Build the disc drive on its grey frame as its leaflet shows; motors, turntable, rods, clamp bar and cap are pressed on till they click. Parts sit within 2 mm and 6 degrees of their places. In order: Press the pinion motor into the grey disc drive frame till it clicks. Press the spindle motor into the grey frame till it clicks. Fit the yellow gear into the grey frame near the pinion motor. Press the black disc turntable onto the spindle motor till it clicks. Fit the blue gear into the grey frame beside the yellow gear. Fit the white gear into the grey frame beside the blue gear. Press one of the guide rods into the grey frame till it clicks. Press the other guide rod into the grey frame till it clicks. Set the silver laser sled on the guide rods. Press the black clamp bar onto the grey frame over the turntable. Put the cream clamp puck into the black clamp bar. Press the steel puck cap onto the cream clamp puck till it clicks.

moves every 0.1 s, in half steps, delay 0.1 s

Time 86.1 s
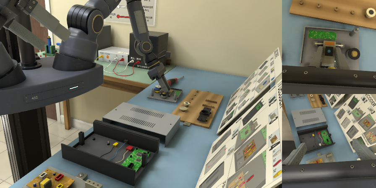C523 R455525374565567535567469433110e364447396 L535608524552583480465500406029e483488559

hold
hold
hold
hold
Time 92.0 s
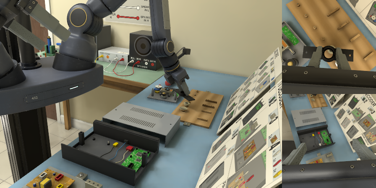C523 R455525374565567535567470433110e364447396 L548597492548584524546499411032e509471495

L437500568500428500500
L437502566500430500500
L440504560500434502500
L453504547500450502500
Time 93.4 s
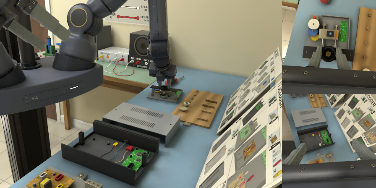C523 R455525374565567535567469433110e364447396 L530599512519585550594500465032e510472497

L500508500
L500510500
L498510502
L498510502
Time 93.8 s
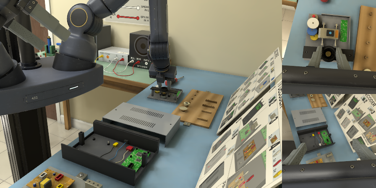C523 R455525374565567535567469433110e364447396 L530601512519584550594500465032e512475496

L498510502
L498512500
L498516500
L500520502
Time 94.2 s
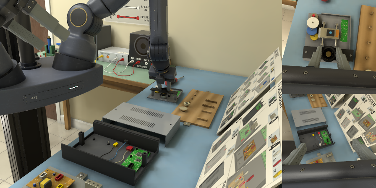C523 R455525373566567535567469433110e364447396 L530602512520584551594499465032e512475495

L500522502
L500526502
L500530502
L502502502500500500500
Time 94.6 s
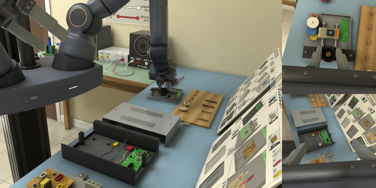C523 R455525373566567535567469433110e364447396 L530602512520583551594500465032e513476495

L500502502498500502500
hold
L498502502498500500500
hold
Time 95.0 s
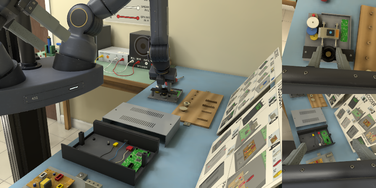C523 R455525373565567535567470433110e364447396 L530602512519584551594500465032e512476495

hold
L498500502500500500500
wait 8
L498498502500500500510
L498498502500500500508
hold
hold
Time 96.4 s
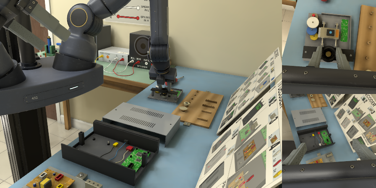C523 R455525374565567535567470433110e364447396 L530602512519584551594500465038e512476495

L498500500
hold
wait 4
L498500500498500500500
hold
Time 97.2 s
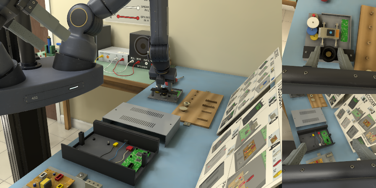C523 R455525374565567535567469433110e364447396 L530602512519584551594500465040e512476495

L498502500498500500500
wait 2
L496490500
L496480500
L500472498498504500500
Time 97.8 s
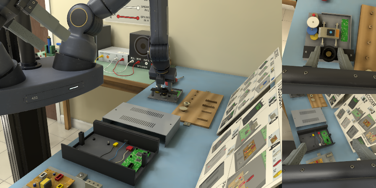C523 R455525374565567535567470433110e364447396 L530601512519584550594500465040e512475495

L509472493498512500497
L523480480500530500500
L536492466500548500500
L545500455498562500500
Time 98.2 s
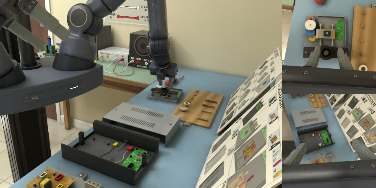C523 R455525374565567535567469433110e364447396 L532596510524585548590500455037e508470497

L547500453498566500500
L549498449498568500500
L549498449498568500500
L548498449500566502500
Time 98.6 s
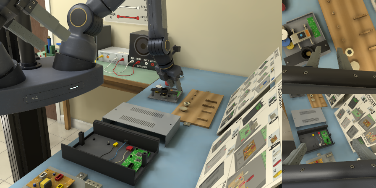C523 R455525374565567535567469433110e364447396 L542596500542585531560499420037e508470497

L541500453500562502500
L530512464498548500500
L520524477498530500500
L509532489500514500500
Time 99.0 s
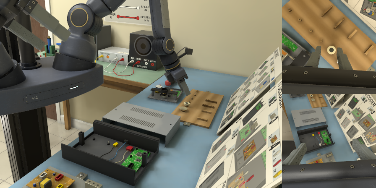C523 R455525374565567535567469433110e364447396 L551598490550586510520500402037e509471500

L502530496
L498518500
hold
hold
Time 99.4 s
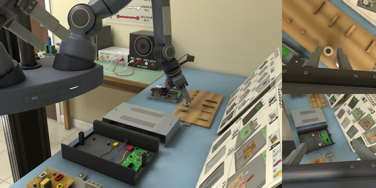C523 R455525374565567535567470433110e364447396 L553604489551586507514500401037e513477501

L498498502
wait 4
L498498502
hold
hold
hold
L504508502
L506516502
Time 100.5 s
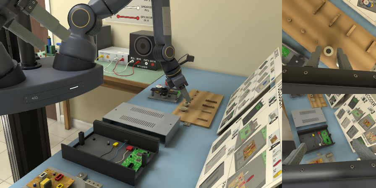C523 R455525374565567535567469433110e364447396 L553604489551586507514500401037e513477501

L506520502
L504516500
L502508500
hold
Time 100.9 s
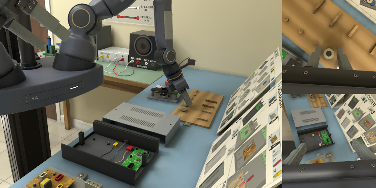C523 R455525374565567535567469433110e364447396 L554608489551586507514500401037e516481501

hold
L498498500500502498463
hold
L498498500500500500500
hold
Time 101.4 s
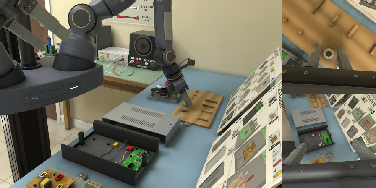C523 R455525374565567535567469433110e364447396 L554608489551586507513500401037e516481502

hold
hold
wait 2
L498480502
L498460502
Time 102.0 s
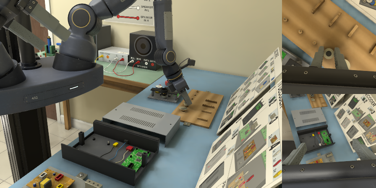C523 R455525374565567535567469433110e364447396 L554608489551586507514500401024e515480502

L492444505
L483444513
L460464535500504500500
L436486560500506500500
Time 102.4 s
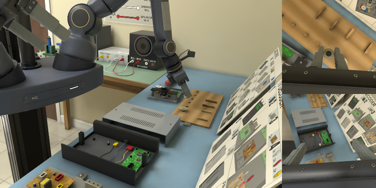C523 R455525374565567535567470433110e364447396 L552597491551586507513500401024e507470505

L417498579500506500500
L410500582500506500500
L430500563
L453500541498504500500
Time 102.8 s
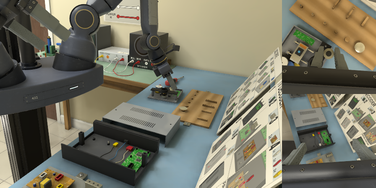C523 R455525374565567535567469433110e364447396 L537596505551586505509500400024e502469518

L477500518e486502529
R498500500 Le493502516
hold
hold
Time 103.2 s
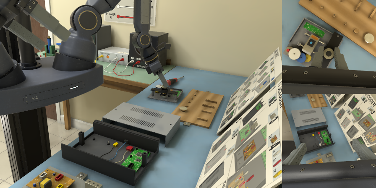C523 R455525374565567535567470433110e364447396 L531596510552586503508499400024e499469524

L500500502502500500500
L500502502
L500504500e503508510
L500506500e503510514
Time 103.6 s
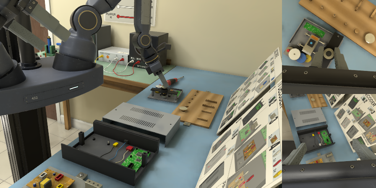C523 R455525373565567535567469433110e364447396 L531597510551586504508500400024e500470525

L500506502e505510510
L500506500e508510505
L498508500e508510505
L498510500e508512505
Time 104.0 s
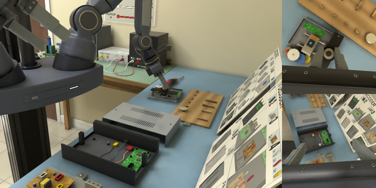C523 R455525374565567535567469433110e364447396 L532599510551586504508500400024e500472526

L498508500e508510503
L498506500e508508503
L498504500e506506502
L498498500
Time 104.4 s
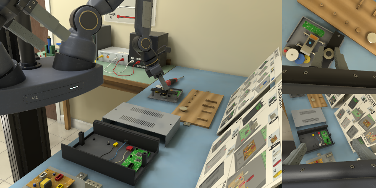C523 R455525374565567535567469433110e364447396 L532600510552586504508500400024e502474527

hold
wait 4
L498498502500500500510
L498498502500500500508
hold
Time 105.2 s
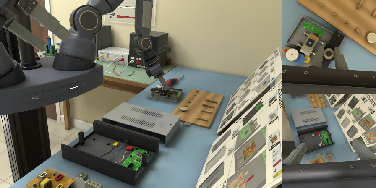C523 R455525374565567535567469433110e364447396 L532600510551586504508500400024e502473527

hold
hold
hold
hold
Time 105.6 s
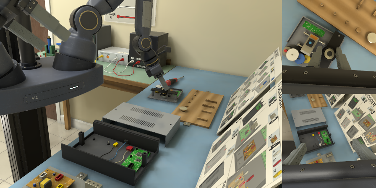C523 R455525374565567535567469433110e364447396 L532600511551586504508500400032e502473527

hold
L498492498
L503484490500502500512
L512480469500506500500
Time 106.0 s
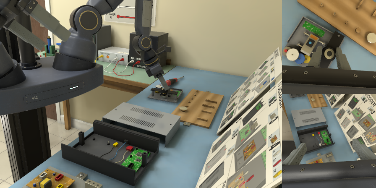C523 R455525374565567535567469433110e364447396 L532599510551586504508500400032e501473527

L524480447500510500500
L537488420500514500500
L546496405500516500500
L549498397500518500500
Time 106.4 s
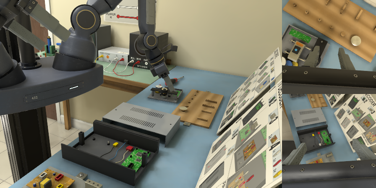C523 R455525374565567535567469433110e364447396 L538596497551586500499500400044e502470520

L542500409500516500500
L531512430500512498500
L521524455500508498500
L509532479
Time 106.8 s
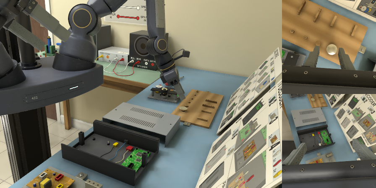C523 R455525373565567535567469433110e364447396 L547599479551586495489501401044e510474507

L502530494
L498520502
hold
hold
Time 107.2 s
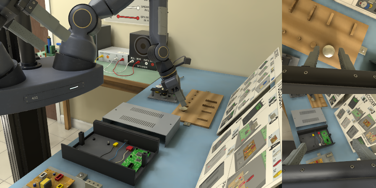C523 R455525374565567535567469433110e364447396 L547604478551586494488501401044e514479507

L498498500
L498500500
L502510500498502502500
L506520498
L506522498
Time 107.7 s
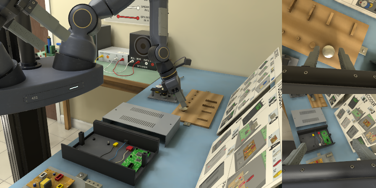C523 R455525374565567535567469433110e364447396 L548605478551586493487500401044e514480507

L504518500
L502510502
hold
hold
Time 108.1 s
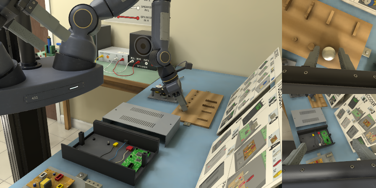C523 R455525374565567535567469433110e364447396 L549609478550586493487500401044e517484508

L498498500500500500460
L498498500500500500460
L498498500500500500460
hold
L498498500500500500460
L498498500500500498490
